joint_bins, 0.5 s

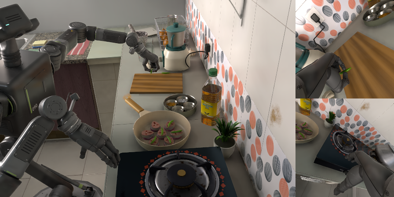R joints 69 59 -40 130 -118 101 -125, 433 -243 985, 0 0 -100, 100 0 0, 96, tips 15 -12 123, 21 106 124, 4 106 125, -13 107 122, -28 104 102. L joints 75 94 -81 86 98 -42 -10, 433 602 845, 0 0 -100, -100 -3 0, 0, tips 17 -35 106, 19 -55 108, 7 -43 71, -10 -41 63, -21 -39 57. Torso joints 225. Base. Camera 763 -859 1631, -21 81 -54, 98 20 -7

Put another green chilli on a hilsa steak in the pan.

128 128 128 128 128 128 128 255 128 128 128 128 128 128 128 128 128 128 128 128 128 128 128 127 116 146 191 40 100 255 1 128 128 128 128 128 128 128 128 128 128 128 128 128 128 128 128 128 128 128
